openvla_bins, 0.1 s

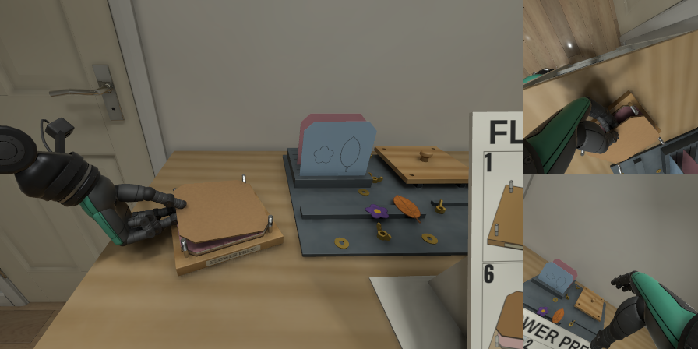R 337 -127 176, -1 55 83, -1 -83 55, 96, tips 15 -12 123, 21 106 124, 4 106 125, -13 107 122, -28 104 102. L -146 58 413, 88 4 48, 29 -83 -47, 0, tips 15 -40 124, 24 -53 125, 7 -53 125, -10 -43 56, -22 -42 51. Base. Head -1 13. Camera 319, 0 -85 -52

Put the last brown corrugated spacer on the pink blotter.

128 128 128 128 128 128 255 128 128 128 128 128 128 128 128 128 128 128 128 128 128 128 128 127 128 124 126 127 1 128 128 128 128 128 128 128 128 128 128 128 128 128 128 128 128 128 128 128 128
